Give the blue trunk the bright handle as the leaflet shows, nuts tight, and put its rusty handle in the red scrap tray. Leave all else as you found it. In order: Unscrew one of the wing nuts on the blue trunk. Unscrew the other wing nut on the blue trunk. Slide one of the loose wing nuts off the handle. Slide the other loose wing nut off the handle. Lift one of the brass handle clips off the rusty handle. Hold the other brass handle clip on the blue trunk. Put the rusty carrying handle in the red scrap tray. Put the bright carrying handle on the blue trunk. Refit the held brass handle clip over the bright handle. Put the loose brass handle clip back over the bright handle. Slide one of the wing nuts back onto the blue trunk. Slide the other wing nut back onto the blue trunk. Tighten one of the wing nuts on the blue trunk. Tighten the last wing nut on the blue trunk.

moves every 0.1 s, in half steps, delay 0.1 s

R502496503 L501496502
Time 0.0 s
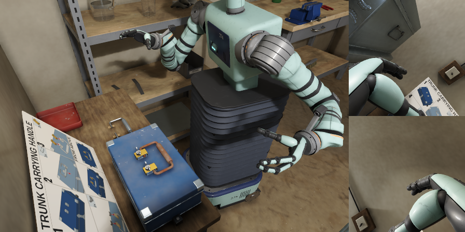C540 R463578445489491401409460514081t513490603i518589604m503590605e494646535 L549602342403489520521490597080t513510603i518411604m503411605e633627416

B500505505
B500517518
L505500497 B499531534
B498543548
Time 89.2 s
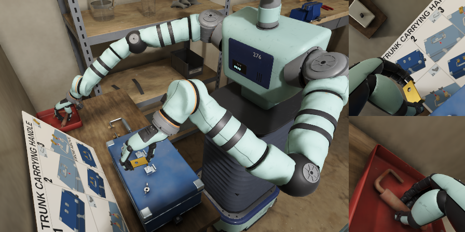C540 R372667444487599498401487493014t512527605i517553605m503553605e459590475 L475610338484599494585517551035t512486604i520438605m506438605e563603324

Rt500498500i500501500m500502500
Rt500497500i500502500m500502500
Rt500493500i500505500m500505500
Rt501490500i500506500m500505500 Lt501491499
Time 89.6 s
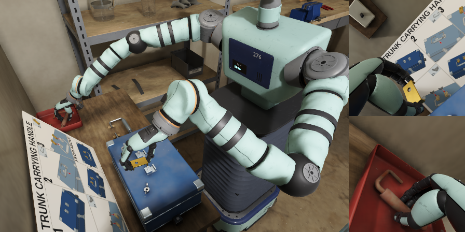C540 R372667444487599498401487493019t512525604i518556605m503556606e459590475 L475610337484599494585517551035t512486604i520438605m506438605e563603324

Rt501490500i500504500
Rt501492500
Rt501494500
hold
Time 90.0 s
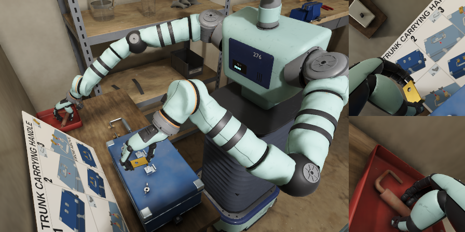C540 R372667444487599498401487493032t513517604i518560606m503561606e459590475 L475610337484599494585517551035t512485605i520438605m506438605e563603324

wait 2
R504474500t500496501i500502500m501501500
R507452500
R523438507500498504500t500501501
R545438513500496507500t500503500 Lt502491499
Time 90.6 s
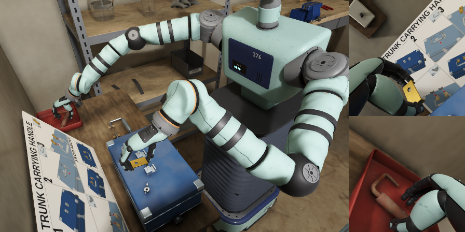C540 R371664444487599498401487493036t513513604i518561606m503561606e459586477 L475610337484599494585517551035t512485605i520438605m506438605e563603324

R577460520500492512500t500504500
R602486524500486516500
R610494521497484518500
R609496520497484518500
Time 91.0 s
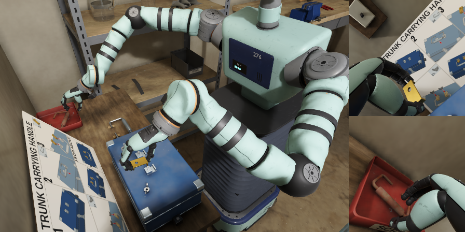C540 R386654448477597497404477487034t513516605i518562606m504562606e460571495 L475610337484599494585517551035t513485605i520438605m506438605e563603324

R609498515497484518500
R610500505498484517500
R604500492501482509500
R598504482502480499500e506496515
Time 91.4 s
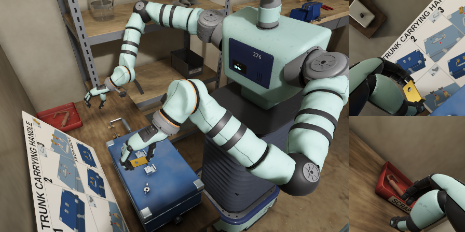C540 R410654450464593492410463476033t513516605i518562606m504562606e465572512 L475610338484599494585517551035t513485605i520438605m506438605e563603324

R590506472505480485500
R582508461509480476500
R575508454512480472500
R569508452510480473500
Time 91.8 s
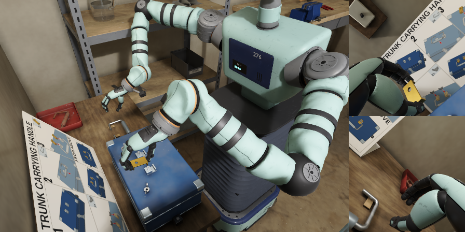C540 R430655444473596490412471461033t513517605i518562606m504562606e466570513 L475610338484599494585517551035t513485605i520438605m506438605e563603324

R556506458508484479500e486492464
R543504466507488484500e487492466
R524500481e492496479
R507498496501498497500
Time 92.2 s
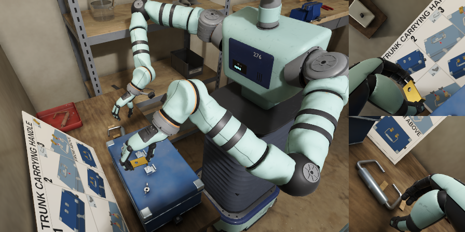C540 R441657436489599494414487450033t513517605i518562606m504562606e463569507 L475610337484599494585517551035t513485605i520438605m506438605e563603324

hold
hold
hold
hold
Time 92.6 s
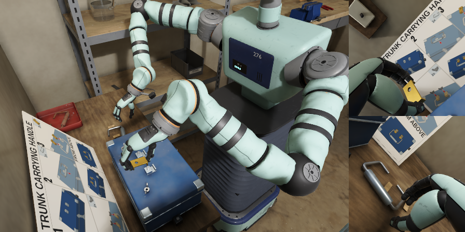C540 R443658434491599495415490449033t513517605i518562606m504562606e463569506 L475610337484599494585517551035t513485605i520438605m506438605e563603324

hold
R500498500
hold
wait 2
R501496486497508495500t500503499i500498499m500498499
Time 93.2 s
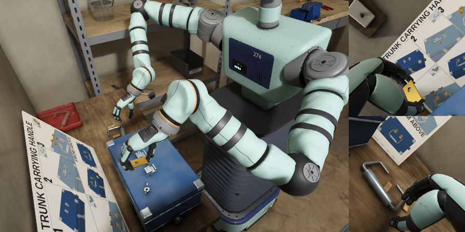C540 R443658434491599495415490449033t513517605i518562606m504562606e463569506 L475610337484599494585517551035t513485605i520438605m506438605e563603324

R498496469493516492500t500508499i500495499m500497499 Lt500491499i499505499m500503499
R498498457492520491500t500503500i500498500m500499500
R498498453492520491500t500506499i500496500m500498500
R497496460493518492500t499497500i500501500m499500500
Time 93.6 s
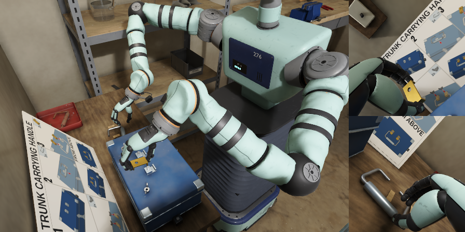C540 R442658428496600491410493458025t513522604i518559605m504560605e461570501 L475610337484599494585517551035t513486605i520438605m506438605e563603324

R500496468491516493500i500501500
R501496481m500501500
hold
R503496501500500500500
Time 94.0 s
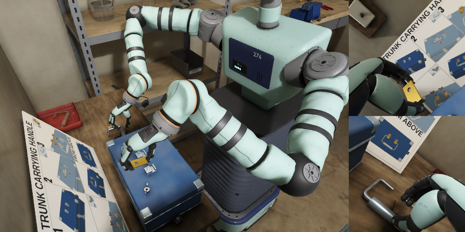C540 R442658421500599487405496468028t513519604i518560605m503560605e460572495 L475610337484599494585517551035t513486605i520438605m506438605e563603324

hold
hold
R502510499
R502524499502502499500e495512484
R503528501501502497500e496514481
